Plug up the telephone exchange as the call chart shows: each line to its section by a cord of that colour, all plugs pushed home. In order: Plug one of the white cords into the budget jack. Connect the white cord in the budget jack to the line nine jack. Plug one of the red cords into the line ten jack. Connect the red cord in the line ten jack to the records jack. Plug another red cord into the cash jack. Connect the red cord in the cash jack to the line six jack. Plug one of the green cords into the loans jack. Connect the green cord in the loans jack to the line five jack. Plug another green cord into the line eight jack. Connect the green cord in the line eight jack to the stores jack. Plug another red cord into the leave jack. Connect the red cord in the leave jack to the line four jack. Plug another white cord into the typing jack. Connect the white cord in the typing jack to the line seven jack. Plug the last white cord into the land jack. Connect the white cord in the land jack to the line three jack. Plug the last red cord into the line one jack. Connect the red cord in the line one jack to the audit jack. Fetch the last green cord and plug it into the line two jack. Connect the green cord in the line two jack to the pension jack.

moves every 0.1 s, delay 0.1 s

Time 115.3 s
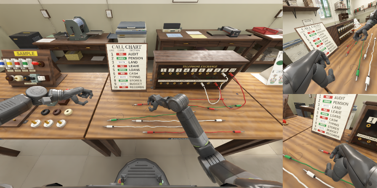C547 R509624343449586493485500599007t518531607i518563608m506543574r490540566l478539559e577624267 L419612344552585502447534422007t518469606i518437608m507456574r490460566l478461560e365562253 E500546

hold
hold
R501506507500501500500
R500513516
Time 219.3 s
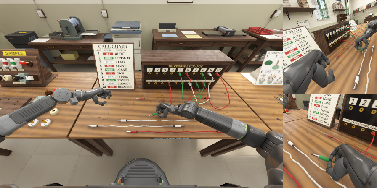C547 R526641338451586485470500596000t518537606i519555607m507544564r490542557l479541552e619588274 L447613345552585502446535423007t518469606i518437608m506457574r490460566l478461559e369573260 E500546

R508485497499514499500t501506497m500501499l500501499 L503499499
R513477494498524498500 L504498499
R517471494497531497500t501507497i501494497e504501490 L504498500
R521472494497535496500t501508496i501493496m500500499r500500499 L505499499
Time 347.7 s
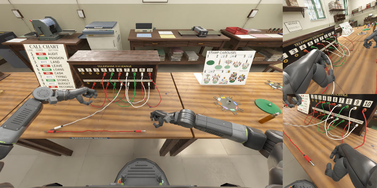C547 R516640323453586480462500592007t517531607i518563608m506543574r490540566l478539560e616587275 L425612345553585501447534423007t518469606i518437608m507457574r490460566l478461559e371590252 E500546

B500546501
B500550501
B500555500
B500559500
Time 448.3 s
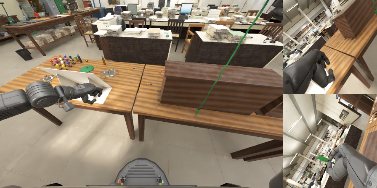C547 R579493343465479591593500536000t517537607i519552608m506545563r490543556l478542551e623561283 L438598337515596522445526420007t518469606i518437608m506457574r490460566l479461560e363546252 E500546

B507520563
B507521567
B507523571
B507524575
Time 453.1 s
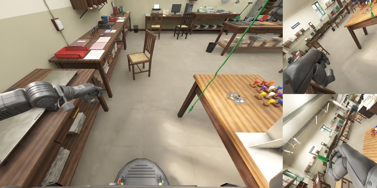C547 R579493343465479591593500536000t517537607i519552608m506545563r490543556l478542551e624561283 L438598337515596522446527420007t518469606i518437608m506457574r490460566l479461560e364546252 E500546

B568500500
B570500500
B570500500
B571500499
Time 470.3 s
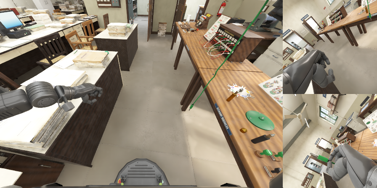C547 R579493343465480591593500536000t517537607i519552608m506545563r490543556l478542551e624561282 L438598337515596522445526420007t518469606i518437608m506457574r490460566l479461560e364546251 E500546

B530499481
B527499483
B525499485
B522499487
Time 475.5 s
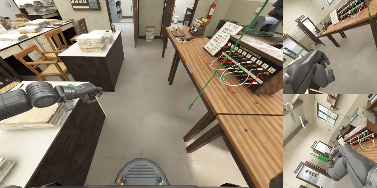C547 R579493343465479591593500536000t517537607i519552608m506545563r490543556l478542551e624561283 L438598337515596522445526420007t518469606i518437608m506457574r490460566l479461560e364546252 E500546

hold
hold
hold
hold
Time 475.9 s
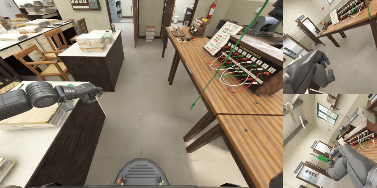C547 R579493343465479591593500536000t517537607i519552608m506545563r490543556l478542551e624561283 L438598337515596522445526420007t518469606i518437608m506457574r490460566l479461560e364546252 E500546

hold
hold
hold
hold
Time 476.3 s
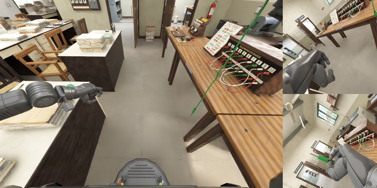C547 R579493343465479591593500536000t517537607i519552608m506545563r490543556l478542551e624561283 L438598337515596522445526420007t518469606i518437608m506457574r490460566l479461560e364546252 E500546

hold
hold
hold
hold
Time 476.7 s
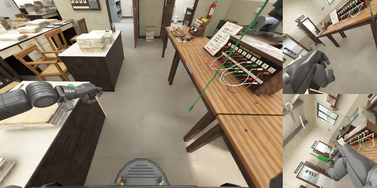C547 R579493343465479591593500536000t517537607i519552608m506545563r490543556l478542551e624561283 L438598337515596522445526420007t518469606i518437608m506457574r490460566l479461560e364546252 E500546

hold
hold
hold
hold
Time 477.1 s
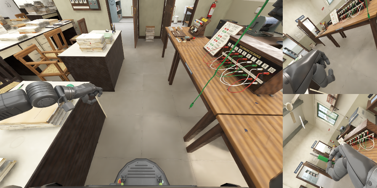C547 R579493343465479591593500536000t517537607i519552608m506545563r490543556l478542551e624561283 L438598337515596522445526420007t518469606i518437608m506457574r490460566l479461560e364546252 E500546

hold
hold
B501500500
B502500500
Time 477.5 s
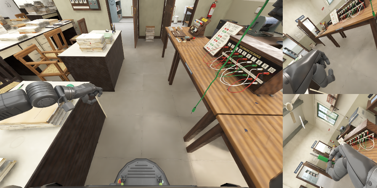C547 R579493343465479591593500536000t517537607i519552608m506545563r490543556l478542551e624561283 L438598337515596522445527420007t518469606i518437608m506457574r490460566l479461560e364546252 E500546

B505500500
B509500500
B514500500
B518499500
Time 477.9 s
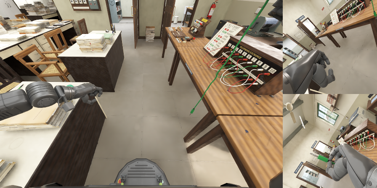C546 R579493343465479591593500536000t517537607i519552608m506545563r490543556l478542551e624561283 L438598337515596522445527421007t518469606i518437608m506457574r490460566l479461560e364546252 E500546

B522499500
B525499500
B529500500
B532499500
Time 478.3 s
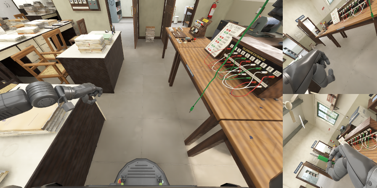C547 R579493343465479591593500536000t517537607i519552608m506545563r490543556l478542551e624561283 L438598337515596522445527420007t518469606i518437608m506457574r490460566l479461560e363546252 E500546

B535499499
B540499499
B543499500
B546499500
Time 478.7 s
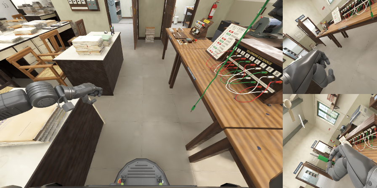C546 R579493343465479591593500536000t517537607i519552608m506545563r490543556l478542551e624561283 L438598337515596522446527421007t518469606i518437608m506457574r490460566l479461560e364546252 E500546

B549499500
B552499500
B554499500
B556498499
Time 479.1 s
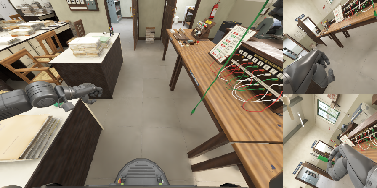C547 R579493343465479591593500536000t517537607i519552608m506545563r490543556l478542551e624561282 L438598337515596522445526420007t518469606i518437608m506457574r490460566l479461560e364546252 E500546

B560498499
B561499500
B564499500
B566498500
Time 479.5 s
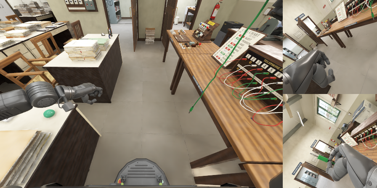C547 R579493343465479591593500536000t517537607i519552608m506545563r490543556l478542551e624561283 L438598337515596522445527420007t518469606i518437608m506457574r490460566l479461560e364546252 E500546

B566498500
B568498500
B569498499
B570498499
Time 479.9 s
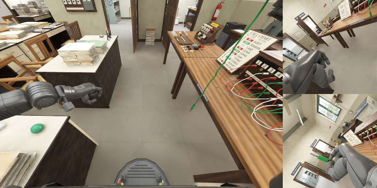C547 R579493343465479591593500536000t517537607i519552608m506545563r490543556l478542551e624561283 L438598337515596522445527420007t518469606i518437608m506457574r490460566l479461560e364546252 E500546

B571499499
B571499500
B573498500
B573498500
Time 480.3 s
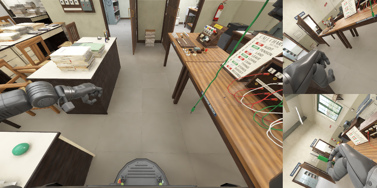C547 R579493343465479591593500536000t517537607i519552608m506545563r490543556l478542551e624561283 L438598337515596522446527420007t518469606i518437608m506457574r490460566l479461560e364546252 E500546

B573498499
B571498499
B571498500
B570499500
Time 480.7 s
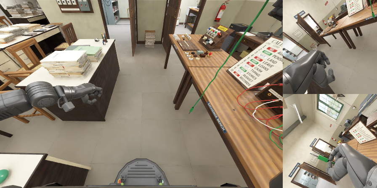C547 R579493343465479591593500536000t517537607i519552608m506545563r490543556l478542551e624561282 L438598337515596522445526420007t518469606i518437608m506457574r490460566l479461560e364546251 E500546

B570499500
B567498499
B567498500
B564498500
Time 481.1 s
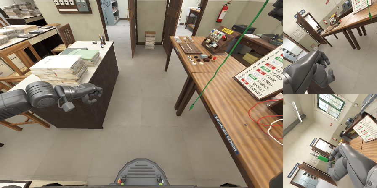C547 R579493343465480591593500536000t517537607i519552608m506545563r490543556l478542551e624561282 L438598337515596522445526420007t518469606i518437608m506457574r490460566l479461560e364546251 E500546

B562499500
B559499499
B557499499
B555498500
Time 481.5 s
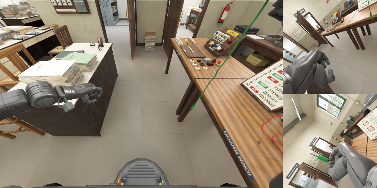C547 R579493343465479591593500536000t517537607i519552608m506545563r490543556l478542551e624561282 L438598337515596522445526420007t518469606i518437608m506457574r490460566l479461560e364546251 E500546

B552498500
B550499500
B547499500
B544499500
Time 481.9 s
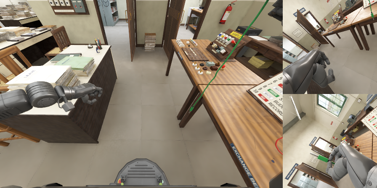C547 R579493343465479591593500536000t517537607i519552608m506545563r490543556l478542551e624561282 L438598337515596522445526420007t518469606i518437608m506457574r490460566l479461560e363546251 E500546

B540499499
B537499499
B533499500
B530499500
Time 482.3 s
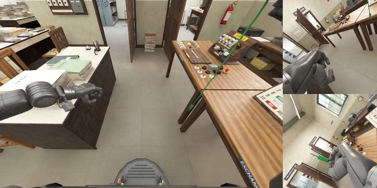C547 R579493343465479591593500536000t517537607i519552608m506545563r490543556l478542551e624561282 L438598337515596522445526420007t518469606i518437608m506457574r490460566l479461560e364546251 E500546

B526500500
B522500500
B519500500
B515499500
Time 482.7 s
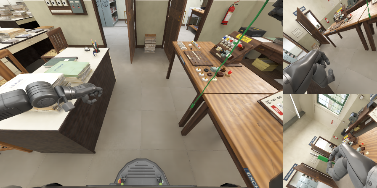C547 R579493343465480591593500536000t517537607i519552608m506545563r490543556l478542551e624561282 L438598337515596522445526420007t518469606i518437608m506457574r490460566l479461560e364546251 E500546

B510499500
B506500500
hold
B502500497
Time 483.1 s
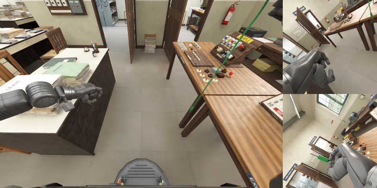C547 R579493343465479591593500536000t517537607i519552608m506545563r490543556l478542551e624561282 L438598337515596522445526420007t518469606i518437608m506457574r490460566l479461560e363546251 E500546

B505501491
B510502483
B514503476
B517504470
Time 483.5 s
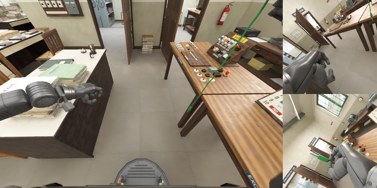C546 R579493343465479591593500536000t517537607i519552608m506545563r490543556l478542551e624561283 L438598337515596522446527421007t518469606i518437608m506457574r490460566l479461560e364546252 E500546

B521505464
B524505458
B527506452
B530506446
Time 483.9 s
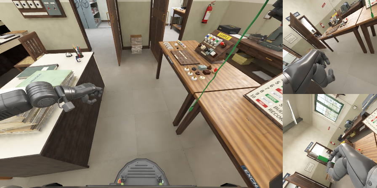C547 R579493343465479591593500536000t517537607i519552608m506545563r490543556l478542551e624561283 L438598337515596522446527420007t518469606i518437608m506457574r490460566l479461560e364546252 E500546

B534506440
B537507437
B539508432
B541507429
